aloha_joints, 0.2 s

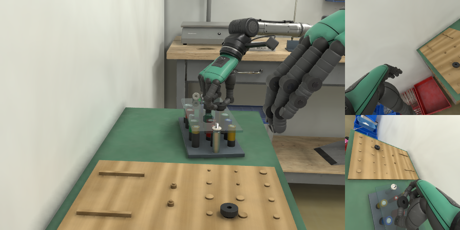R joints 134 83 -114 115 105 -58 -16, 495 -277 923, 0 -1 -100, 71 71 0, 16, tips 17 25 107, 17 67 108, 6 45 63, -10 42 56, -22 41 51. L joints 107 79 -51 122 88 -99 41, 440 295 1094, 0 1 -100, -100 1 0, 96, tips 15 12 123, 21 -106 124, 4 -106 125, -13 -107 122, -28 -104 102. Torso joints 162. Base. Camera 603 702 1227, 1 -95 -31, -100 -1 1
[1.873, 1.372, -0.896, 2.138, 1.537, -1.720, 0.716, 1.00, 0.015, 0.012, 0.123, 0.021, -0.106, 0.124, 0.004, -0.106, 0.125, -0.013, -0.107, 0.122, -0.028, -0.104, 0.102, 2.341, 1.441, -1.995, 2.005, 1.834, -1.014, -0.277, 0.16, 0.017, 0.025, 0.107, 0.017, 0.067, 0.108, 0.006, 0.045, 0.063, -0.010, 0.042, 0.056, -0.022, 0.041, 0.051, 0.162, 0.000, 0.000, 0.000]

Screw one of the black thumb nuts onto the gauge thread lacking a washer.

[1.873, 1.372, -0.896, 2.138, 1.537, -1.721, 0.717, 1.00, 0.015, 0.012, 0.123, 0.021, -0.106, 0.124, 0.004, -0.106, 0.125, -0.013, -0.107, 0.122, -0.028, -0.104, 0.102, 2.322, 1.488, -1.959, 1.893, 1.889, -1.078, -0.421, 0.01, 0.017, 0.032, 0.104, 0.018, 0.058, 0.105, 0.006, 0.045, 0.063, -0.010, 0.044, 0.055, -0.021, 0.041, 0.051, 0.162, 0.000, 0.000, 0.000]
